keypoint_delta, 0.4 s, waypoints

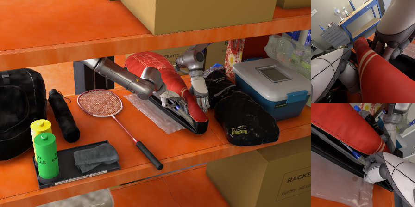R 118 1025 1466, 4 99 -15, 89 3 46, 33, tips 28 83 93, 26 130 126, 7 135 130, -12 130 126. L 236 1020 1519, -7 100 -2, -39 -1 92, 82, tips 10 0 134, 21 -98 135, 6 -99 135, -11 -93 132. Base. Camera 1064, 3 55 83, 100 -5 0

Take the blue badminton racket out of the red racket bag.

R493501492492498499483503495t500500500i501503499m499496505r499502499 L494500498504500495498499502t500498500i504500500m500499500r500500500 B500500500
